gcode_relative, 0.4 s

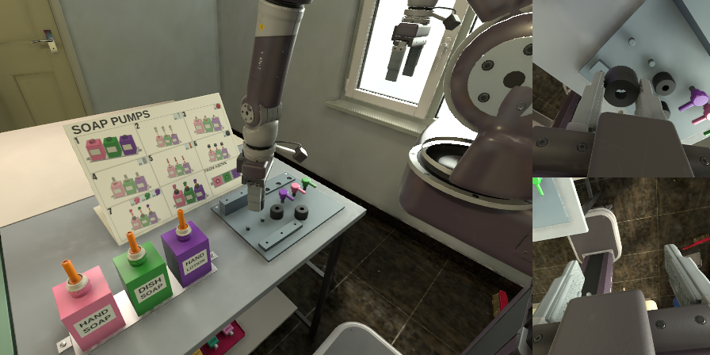R 348 -276 361, 0 0 -100, 0 -100 0, 94. L 409 193 116, 1 0 -100, 56 -83 0, 37. Base. Camera 35 536 519, 59 -59 -55, -68 -73 5

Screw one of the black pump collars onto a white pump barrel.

T1 G91 G1 X0.2 Y0.4 Z0.0
T2 G91 G1 X4.6 Y72.9 Z63.1 A0.1 B0.2 C43.0 S34.7
